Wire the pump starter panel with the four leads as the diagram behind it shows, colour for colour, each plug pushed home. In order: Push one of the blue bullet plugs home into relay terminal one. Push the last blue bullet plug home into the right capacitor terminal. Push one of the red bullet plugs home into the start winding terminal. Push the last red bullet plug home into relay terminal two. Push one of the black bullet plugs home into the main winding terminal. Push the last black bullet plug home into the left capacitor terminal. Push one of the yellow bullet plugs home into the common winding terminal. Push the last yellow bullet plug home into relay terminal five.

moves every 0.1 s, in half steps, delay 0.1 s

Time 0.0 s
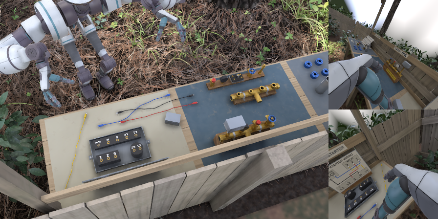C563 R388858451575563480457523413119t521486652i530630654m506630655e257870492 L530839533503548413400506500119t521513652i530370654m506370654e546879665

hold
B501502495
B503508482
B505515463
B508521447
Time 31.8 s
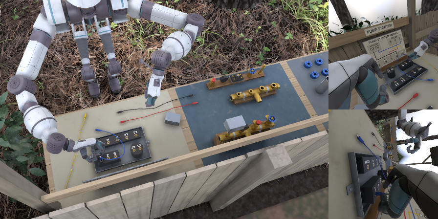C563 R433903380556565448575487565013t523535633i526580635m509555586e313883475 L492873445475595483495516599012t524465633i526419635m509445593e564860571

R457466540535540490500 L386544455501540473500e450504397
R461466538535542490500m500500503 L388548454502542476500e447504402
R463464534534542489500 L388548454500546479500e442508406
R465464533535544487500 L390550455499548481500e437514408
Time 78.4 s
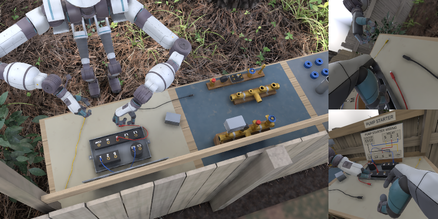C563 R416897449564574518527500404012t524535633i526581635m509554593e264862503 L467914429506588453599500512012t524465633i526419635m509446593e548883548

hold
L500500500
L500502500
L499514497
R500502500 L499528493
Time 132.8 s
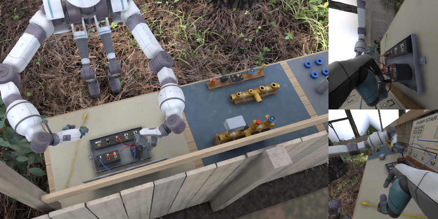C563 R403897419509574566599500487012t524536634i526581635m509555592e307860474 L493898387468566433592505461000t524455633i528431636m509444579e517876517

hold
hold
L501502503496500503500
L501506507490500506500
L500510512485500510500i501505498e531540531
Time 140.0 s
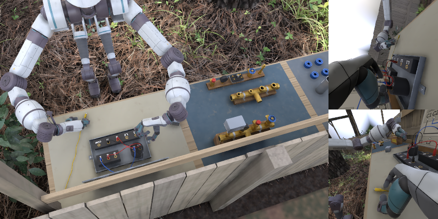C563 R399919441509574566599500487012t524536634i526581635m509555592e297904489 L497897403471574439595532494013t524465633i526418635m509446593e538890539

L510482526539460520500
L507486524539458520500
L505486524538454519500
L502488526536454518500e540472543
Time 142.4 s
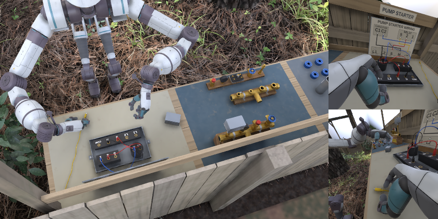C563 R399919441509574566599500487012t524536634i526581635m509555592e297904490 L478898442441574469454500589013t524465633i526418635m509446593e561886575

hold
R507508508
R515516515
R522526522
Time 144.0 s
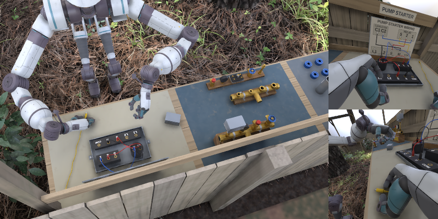C563 R405926446508575566599500488012t526535633i526580635m509554593e299908491 L478897442441575470455500589013t524465633i526418635m509446593e561886575

R500502500
Ri500495500
Rt499502500i501495500
Rt499502500i501495500
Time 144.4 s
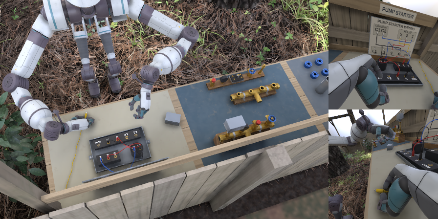C563 R405925446508575566599500488005t525539634i527575635m509555593e299907491 L478898442441575470455500589013t524465633i526418635m509446593e561886575

R502506501t499503500i501495500
Rt499504500i501495500
Ri500495500
Rt498504500i500495500
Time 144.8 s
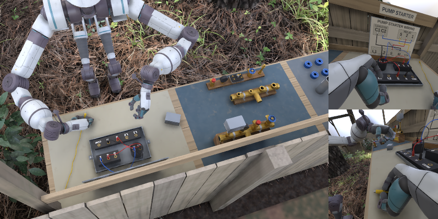C563 R405926446508575566599500488000t526542633i528569636m509555593e299908491 L478897442441575470455500589013t524465633i526418635m509446593e561886575

Rt498501499i500499499
Rt499504498i501496498m500500498
Rt499505498m500499496
hold
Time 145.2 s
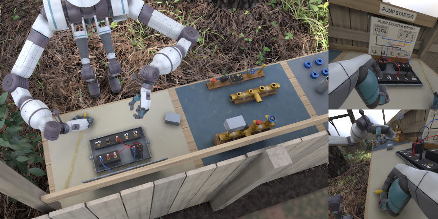C563 R405926446508575566599500488000t526542633i528568636m509554591e299908491 L478898442441575470455500589013t524465633i526418635m509446593e561886575

Ri501495498m500500496
Rt499505498m500500496
R501506498t499506498i501495497m500500496
hold
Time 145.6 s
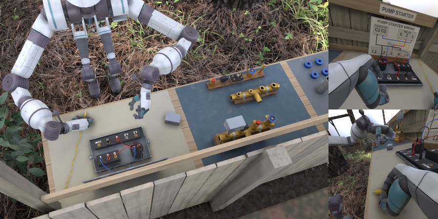C563 R405926446508574566599500488000t526543633i528567636m509554586e299908491 L478897442441575470455500589013t524465633i526418635m509446593e561886575

Rt499507497i501494496m500500497
hold
R500500500t499508497i501492496m500501497
R493478501503500499500
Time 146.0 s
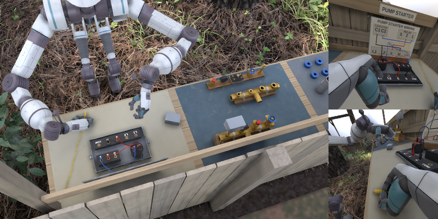C563 R405926446508574566599500488000t526543633i528567636m509554583e299908491 L478898442441575470455500589013t524465633i526418635m509446593e561886575

R482450504507500499500t499509496m500501497
R465420510510502499500t499507497i501494496m500501497e470470500
R448406519511502497500t500504498i501496497e455464507
R435404526511502497500t500505498i501495497e446464515
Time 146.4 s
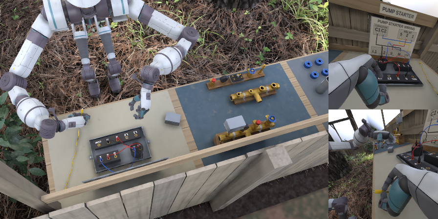C563 R399911448509571570599500487000t525543634i527567636m509556579e293903491 L478898442441574470455500589013t524465633i526418635m509446593e561886575

R429412534513502498500e441466524
R424420538512504500500t500507497i501494497
R422422541510504499500i502493496
R420426545510504499500t501508496i502492496
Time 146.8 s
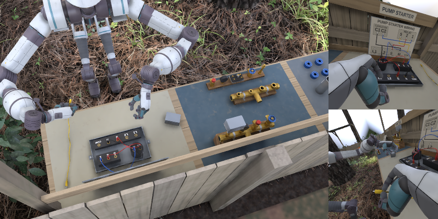C563 R384894456512566574599500484000t525543634i528567636m509556579e280895497 L478898442441574470455500589013t524465633i526418635m509446593e561886575

R420428549510504499500t501509496i501491495
R421430552510506499500i501491495m500500499
R420432556508506498500e422450562
R423432560507506499500e421442568
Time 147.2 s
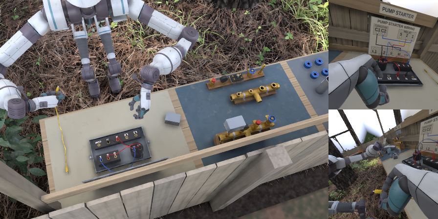C563 R367879467516561577598500480000t525543634i527567636m509556578e264887509 L478898442441574470455500589013t524465633i526418635m509446593e561886575

R427432565507506499500e425438573
R438430571504506500500e430434576
R454428570503508499500e438430575
R503432557503508499500e472460535
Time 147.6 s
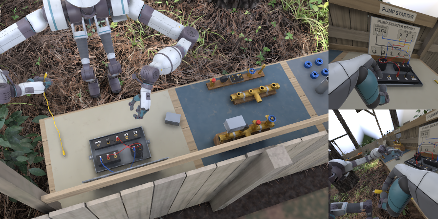C563 R355865481520560578597500475000t524543634i527567636m509556578e249873525 L478898442441574470455500589013t524465633i526418635m509446593e561886575

R555442533503508499500e508496486
R593464501502508501500e542528441
R607480477502510501500e559540423
R613492467500512500500e568542419
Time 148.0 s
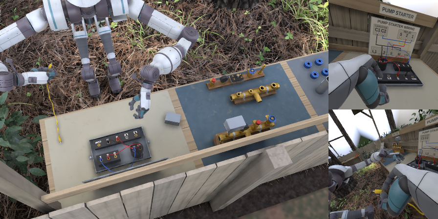C563 R370856484525559577595501469000t524543634i527567636m509556578e256876516 L479898442441575470454500589013t524465633i526418635m509446593e561886575

R612496464498514499500e566532427
R610500463498514499500e568522431
R609502460498516499500
R610506458497518501500
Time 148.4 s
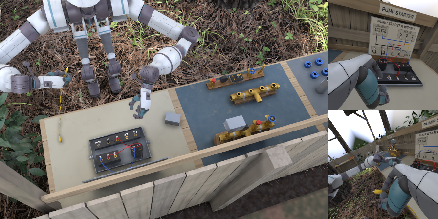C563 R393855476531560574592501461000t525543634i527567636m509556578e270881501 L478897442441575470454500589013t524465633i526418635m509446593e561886575

R611506457496520500500
R611506457496520500500
R608506457495520502500e564496451
R608508457494520503500e565490454
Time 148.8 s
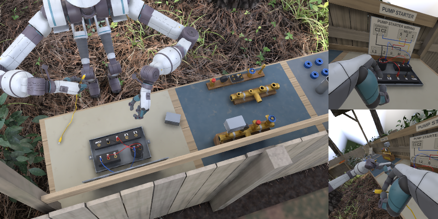C563 R416856467539562568586501450000t525543634i527567636m509556578e285883489 L478898442441575470454500589013t524465633i526418635m509446593e561886575

R608510457494522503500t502509495e566490456
R608510457494524503500e566490459
R609510456494524503500e568488460
R609510456491524504500e572484462
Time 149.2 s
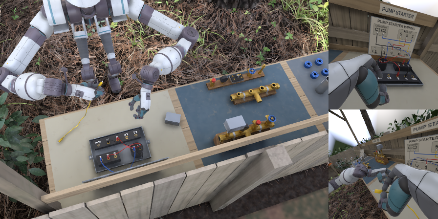C563 R439857458547565560578501438000t525543633i527567636m509556578e300880480 L478898442441575470455500589013t524465633i526418635m509446593e561886575

R606512458491524504500e572482465
R586508465493520505500e558482473
R562506475494516503500
R532504484
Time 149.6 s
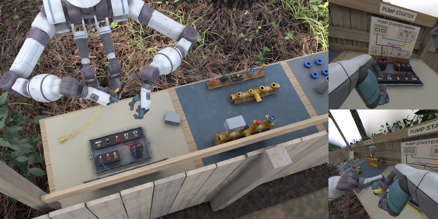C563 R457859451551569551570501428000t525543633i527567636m509556578e313876474 L479898442441575470454500589013t524465633i526418635m509446593e561886575

R511504492
Rt502508497i501493496
R501502498500502500500t502505498i501495498
Rt501504498i501496498
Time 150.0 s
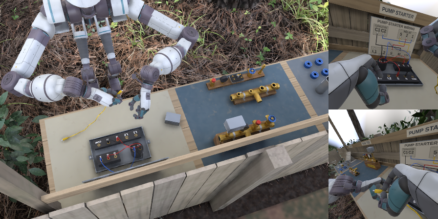C563 R459859450553569549568500427000t526543634i527567636m509556578e314876473 L478898442441575470455500589013t524465633i526418635m509446593e561886575

Rm500500501
hold
hold
hold
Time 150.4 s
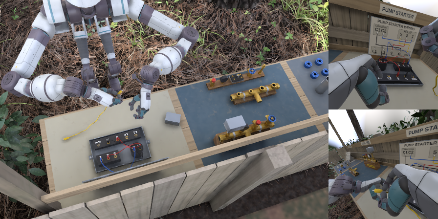C563 R459859450553569549568500427000t526543634i528567636m509556579e314876473 L478898442441575470455500589013t524465633i526418635m509446593e561886575

hold
R486510481497498501500
R473520462492496502500
R466524449476488507500
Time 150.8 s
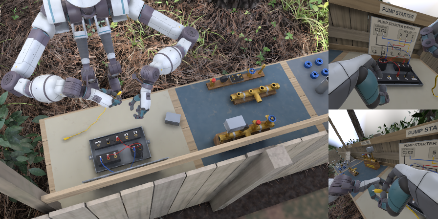C563 R456861447552571548569499428000t526543634i528567636m509556579e313877474 L479898442441574470454500589013t524465633i526418635m509446593e561886575

R468524450459480512500
R472522452453476515500
R472526455452474517500t501505498i501495497e499482497
R472526455452470517500t501506497i501494496e502482497
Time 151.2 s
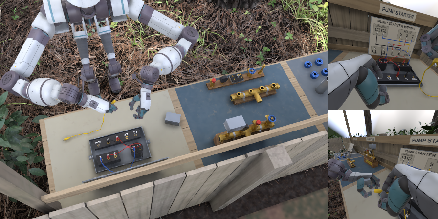C563 R450867436538587530580485442000t526543634i528567636m509556579e313875473 L478898442441574470454500589013t524465633i526418635m509446593e561886575

R471530454454468518500t501507497i501493496e505486496
R472532452456466517500t501508496i501492495e506494497
R473536450461464517500t501509496m500500499e509496496
R474540449463460514500i502492495e511502497
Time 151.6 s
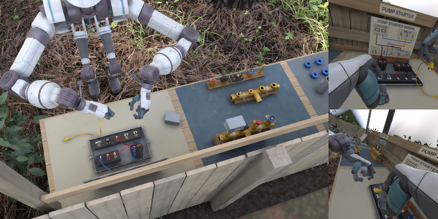C563 R443874425522597508593482469000t526543634i527567636m509556579e314873473 L478898442441575470454500589013t524465633i526418635m509446593e561886575

R472544448465456510500
R473548450465456501500
R474548456464458494500
R478546461461460492500
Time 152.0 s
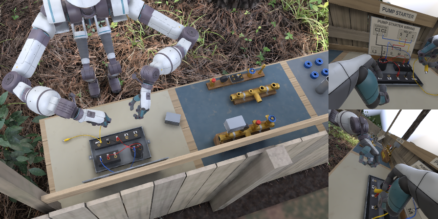C563 R437884414520597489598480503000t526543634i528567636m509556578e315878473 L478898442441575470454500589013t524465633i526418635m509446593e561886575

R482542467457464490500
R485540473454468488500t501507497i501493496e477538517
R486538476453470490500e473538519
R488538480450470491500t501506497i501494496e475540520
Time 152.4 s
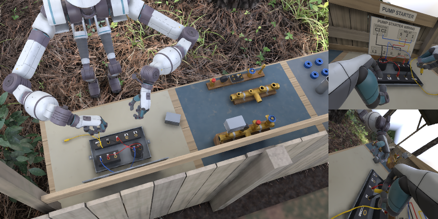C563 R434892407532588466592479533000t526543634i528567636m509556578e311887477 L478898442441574470455500589013t524465633i526418635m509446593e561886575

R490540481450472491500t501505498i501495497e478544522
R492538482450474491500e477544524
R494536483452476492500t500504498i500496497m500500501e480542523
R494536485464484494500
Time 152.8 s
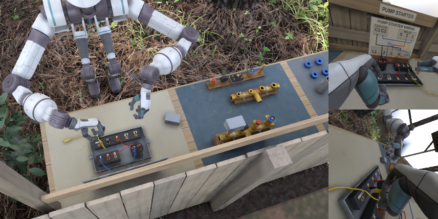C563 R433899402546570445582490556000t526543634i528567636m509556578e306896481 L478898442441575470455500589013t524465633i526418635m509446593e561886575

R496534486479490497500
R498522492
R500508496496498500500
hold
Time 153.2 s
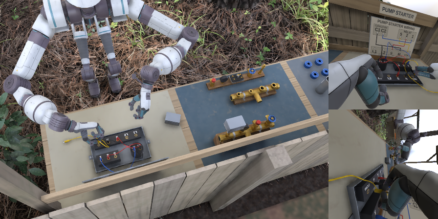C563 R433903400550563440579495560000t526543634i527567636m509556579e306899483 L478898442441575470455500589013t524465633i526418635m509446593e561886575

hold
hold
hold
hold
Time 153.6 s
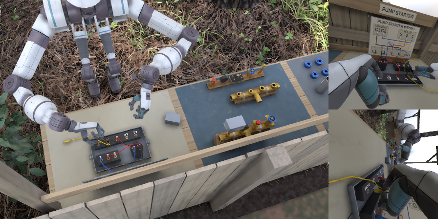C563 R433903400550563440579495560000t526543634i527567636m509556579e306899483 L478898442441575470455500589013t524465633i526418635m509446593e561886575

hold
hold
R498512499494500499500
R497522496489500499500
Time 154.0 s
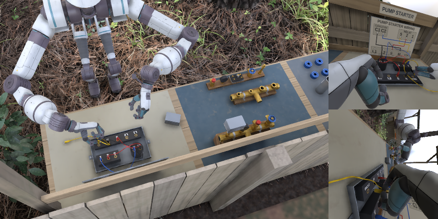C563 R433904400550562439579496561000t526543634i527567636m509556579e305900484 L478898442441574470455500589013t524465633i526418635m509446593e561886575

R497522496489500499500t501505498i501496498
R499508497t501504498
hold
hold
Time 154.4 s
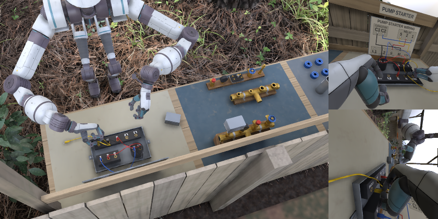C563 R433906399550559436579498561000t526543634i528567636m509556579e304902485 L478898442441575470455500589013t524465633i526418635m509446593e561886575

hold
R501504503
R501506503
R500508500
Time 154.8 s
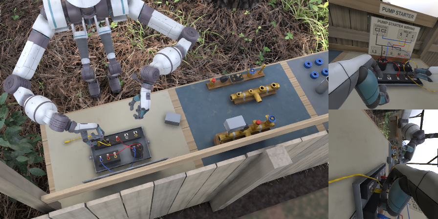C563 R433907399550559437579498561000t526543634i528567636m509556579e304902485 L478898442441575470455500589013t524465633i526418635m509446593e561886575

R500508500
R500508500
R500508500
Rt501505498i501495498
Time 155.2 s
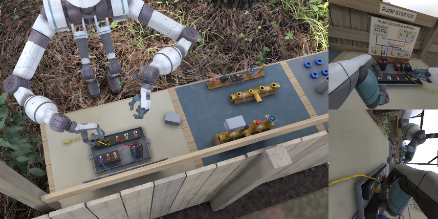C563 R433908399550559436579498561000t526543633i528567636m509556579e304903485 L478897442441574470455500589013t524465633i526418635m509446593e561886575

R501508498t501506497i501494497
Rt501507497
Ri501493496
Rt501508496i501492496
